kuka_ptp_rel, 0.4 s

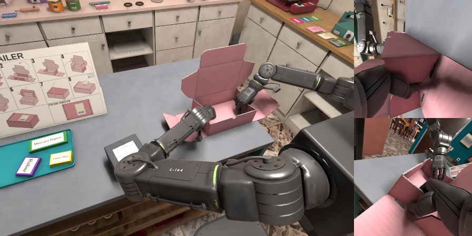R joints 60 40 -72 86 104 -72 -63, 477 -115 20, -10 1 -100, -19 98 2, 0, tips 12 34 103, 18 45 106, 2 47 107, -10 38 102, -24 40 92. L joints 50 49 -75 114 38 -35 -29, 508 79 21, 67 0 -74, 0 100 0, 0, tips 13 -34 103, 18 -45 105, 3 -42 105, -11 -39 102, -23 -39 92. Torso joints 737. Base. Camera 3 441 685, 60 -28 -75, -37 -93 5

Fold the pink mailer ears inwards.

R: PTP_REL {A1 0.07, A2 0.04, A3 -0.17, A4 0.28, A5 -0.47, A6 0.04, A7 0.16}
R: GRIP(6.1)
R: SET_thumb({thumb_x 0.0, thumb_y -4.4, thumb_z -0.5})
R: SET_index({index_x 0.3, index_y 4.2, index_z -0.5})
R: SET_middle({middle_x 0.6, middle_y 5.0, middle_z -0.6})
R: SET_ring({ring_x 0.0, ring_y 4.9, ring_z -0.1})
R: SET_little({little_x -0.1, little_y 4.4, little_z -0.1})
L: PTP_REL {A1 0.03, A2 -0.04, A3 0.07, A4 0.20, A5 -0.04, A6 -0.25, A7 0.09}
